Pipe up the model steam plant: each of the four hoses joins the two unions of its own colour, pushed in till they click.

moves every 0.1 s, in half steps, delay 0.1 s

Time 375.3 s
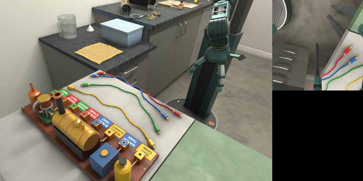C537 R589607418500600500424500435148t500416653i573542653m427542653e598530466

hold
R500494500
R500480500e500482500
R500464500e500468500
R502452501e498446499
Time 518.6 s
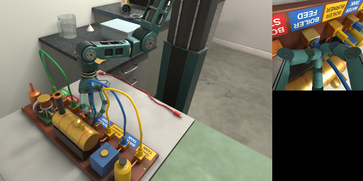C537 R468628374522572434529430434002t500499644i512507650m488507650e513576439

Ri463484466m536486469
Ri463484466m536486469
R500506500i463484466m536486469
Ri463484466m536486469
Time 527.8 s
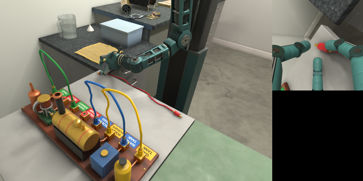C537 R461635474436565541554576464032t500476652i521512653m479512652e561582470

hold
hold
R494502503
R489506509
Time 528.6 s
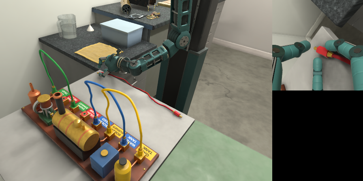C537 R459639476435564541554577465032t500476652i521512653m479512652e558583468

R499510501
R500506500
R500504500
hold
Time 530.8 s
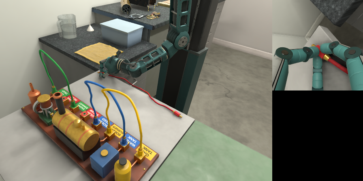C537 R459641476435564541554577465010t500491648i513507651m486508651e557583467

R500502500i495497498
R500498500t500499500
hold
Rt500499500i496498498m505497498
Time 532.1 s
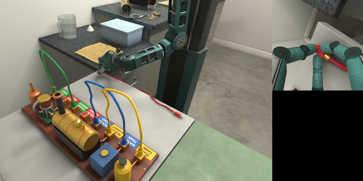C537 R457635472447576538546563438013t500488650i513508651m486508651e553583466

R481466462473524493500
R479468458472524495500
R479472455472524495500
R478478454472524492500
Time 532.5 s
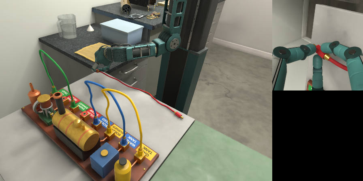C537 R453629463456585530535547419013t500488650i513508651m486508651e543584462

R476484452472522492500
R475490451470522493500
R475494451470522493500
R475494451470522493500
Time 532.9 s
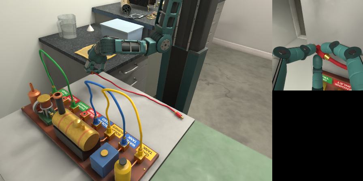C537 R448627452465592517523526406013t500488650i513508651m486508651e532583456

R475494451472522495500
R476494450470524493500
R478492448470522493500
R478492448470522493500
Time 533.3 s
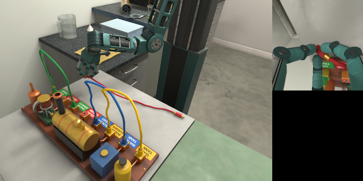C537 R443625441470595502507505400013t500488650i513508651m486508651e521580451

R478492448470522493500
R476492450470522493500
R478494451472522492500
R479496452472522492500
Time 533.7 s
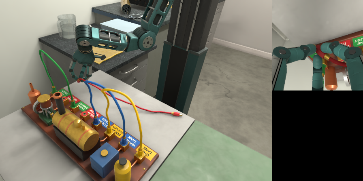C537 R439624430474596487490484402013t500488650i513508651m486508651e511577447

R479498452470522493500
R479498455470522493500
R481498457472522492500
R482496458472522492500
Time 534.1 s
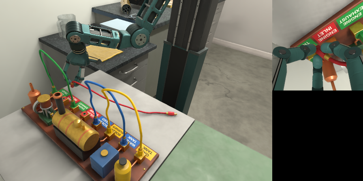C537 R434624420476592471473465410013t500488650i513508651m486508651e504573446

R482496458470522493500
R484496462470522493500
R488498469470522491500
R491500475470522491500
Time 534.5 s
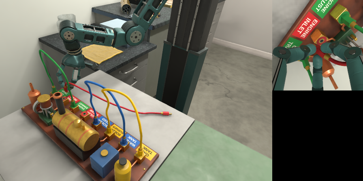C537 R431623411475586456457449426013t500488650i513508651m486508651e500571446

R493502479472522492500
R496504487476520493500
R498506493479516493500
R497506497484512496500
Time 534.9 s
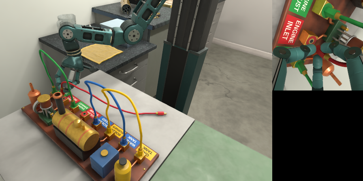C537 R430623407472578444444439443013t500488650i513508651m486508651e500571448

R499502499489508497500
R499500499
hold
R500500500500500500500
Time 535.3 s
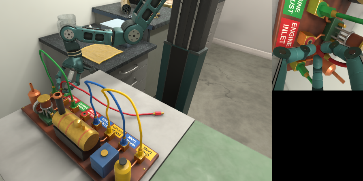C537 R429624407471576442441437449013t500488650i513508651m486508651e500571449

hold
hold
R501504499501500499500
R501510499503500497500
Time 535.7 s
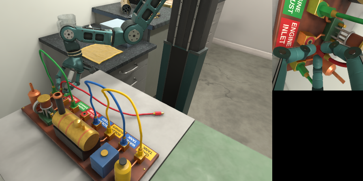C537 R430624407471576442441438448013t500488650i513508651m486508651e500571449

R501510499501500496500
R503508500
R501508501
R501512501
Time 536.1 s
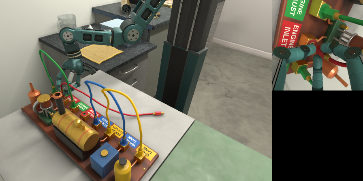C537 R430626407472577442440439448013t500488650i513508651m486508651e499571449

R500514500
R500514500501500499500
R501512501
Ri494497498m506497498
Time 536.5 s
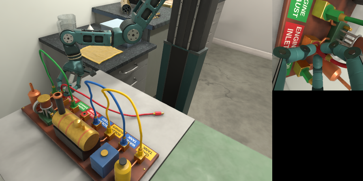C537 R430628407472577443440440448012t500488650i513507651m486508651e499571449

R501508499t500501500i494496497m507496497
R501506499t500502499i493496496m508495496
Rt500503499i492495496m509495496
Rt500503499m510494495
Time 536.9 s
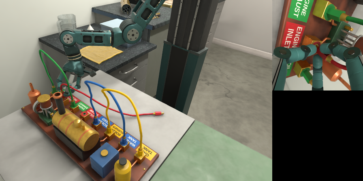C537 R430629407472577443440440448009t500490649i512507651m486508651e498571449

Rt500503499i490494495m511493494
Rt500503498i489494494m512493493
R503506500i488493493m513492492
R503508500503500500500t500502498i487493492m514492492
R503512500t500502499i486492492m515491491
R503514500504500501500t500502499i485491491m516491491
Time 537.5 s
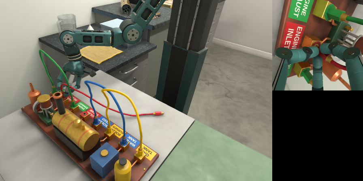C537 R430629407472577443440439447007t500494647i512507651m487508651e499571449

R503514500t500503499i484491490m517490490
R503514500i483490489m518489489
Rt500502499m519489488
Rt500502499i481489488m520488488
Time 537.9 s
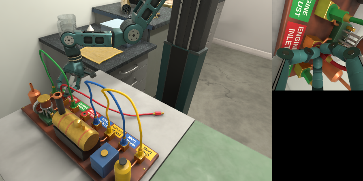C537 R429630407471577444441439447005t500497646i511507651m487508651e499571449

Rt500503498i480489487m521488486
Rt500503498i480488486m522487486
Rt500503498i479488485m523487485
Rt500503498i478487484m524486484
R503506500t500499500i481489487m520488486
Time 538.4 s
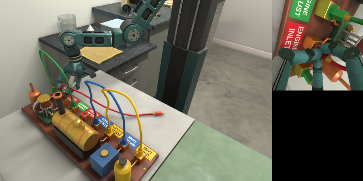C537 R429630407471577444441439447002t500500644i512507651m487508651e499571449

R503500500501500499500t500490505i492496495m509495495
R503498500t500480508i505503500m497502500
Rt500480507i509505501m493504501
Rt500487504i510506502m492504501
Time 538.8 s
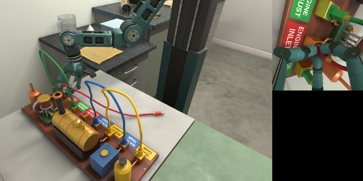C537 R430630407471578444441440447019t500482651i515509651m484509651e499571449

Ri506504502
R499496499503500503500i502501501m498501501
R499494499507498501500
R500488497514498500500
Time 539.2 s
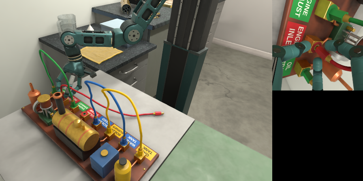C537 R430629407471579446441441445031t500477652i521512652m479512653e499571448

R497482494521498501500
R496482493523496502500
R494482492523496502500
R496484493520498500500
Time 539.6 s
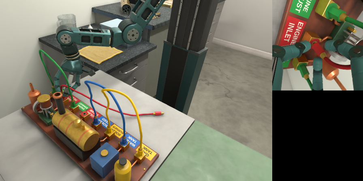C537 R429625406471586458443449435030t500477652i520512652m479512653e497568443

R496486493516498501500
R496492496510498501500
R499496499
hold
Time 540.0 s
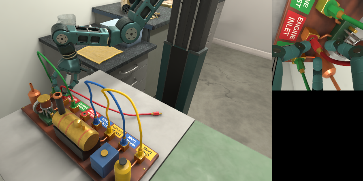C537 R428624406471589465444455431030t500477652i520512652m479512653e495567440

hold
hold
Rt500501500m501499500
R501502499t500505500i496498500m505497500
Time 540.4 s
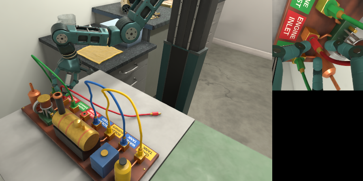C537 R428623406471589465444454431030t500477652i520512652m480512653e495567440

hold
R501500499t500505500i496498500m505497500
R501500499t500505500i496498500m505497500
Rt500505500i496498500m505497500
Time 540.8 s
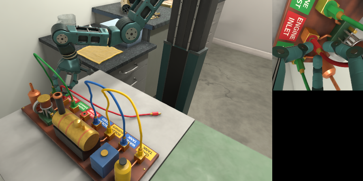C537 R428624405471589465444454431018t500484653i516509652m485508653e496567440

Rt500505500i496497500m505497499
Rt500505500i496497500m506497499
Rt500505500i496497500m501500499
Rt500506497i493496496m508495496
